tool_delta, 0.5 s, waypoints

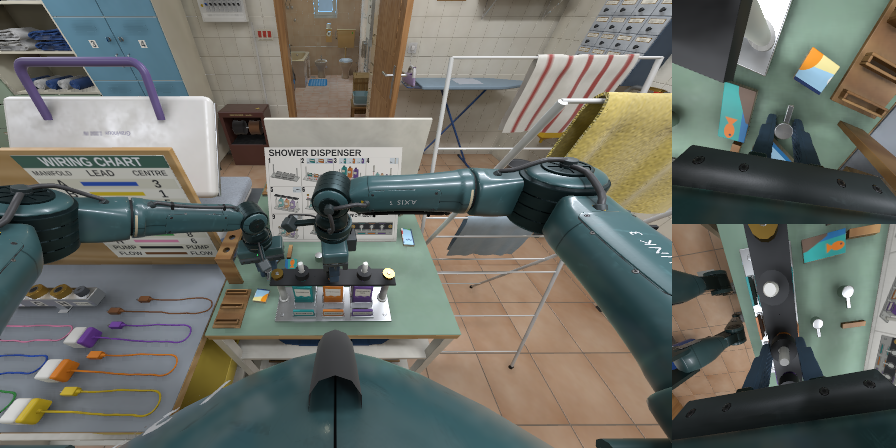R -6 427 300, 0 100 0, -9 0 100, 33. L -195 550 379, -1 100 0, -98 -1 -18, 23. Base. Head 0 44. Camera 566, 0 69 72, 100 0 0

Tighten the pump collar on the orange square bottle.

R500501500500500500515 L500500500500500500491 B500500500
